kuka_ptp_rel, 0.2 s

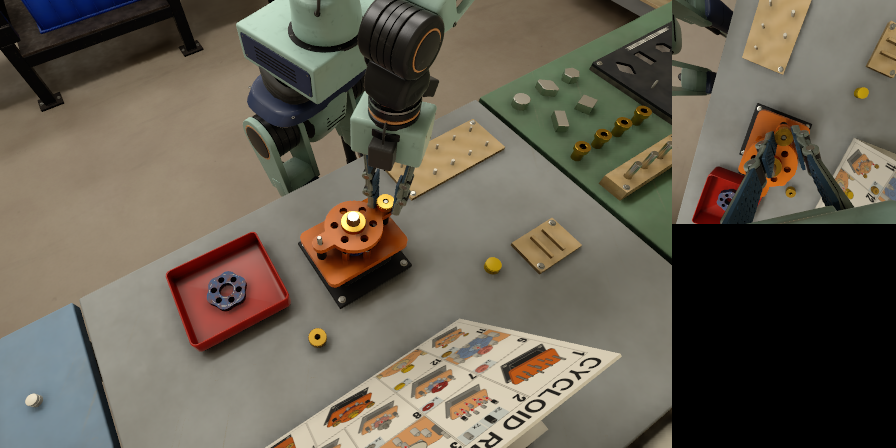R joints -33 58 -86 129 67 67 158, 338 -191 132, 1 0 -100, 93 37 1, 28. Torso joints 421. Base. Camera 566 -515 682, -39 36 -85, 73 69 -4

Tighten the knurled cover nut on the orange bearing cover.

PTP_REL {A1 0.09, A2 -0.22, A3 0.28, A4 0.02, A5 -0.06, A6 -0.33, A7 -5.37}
GRIP(37.8)
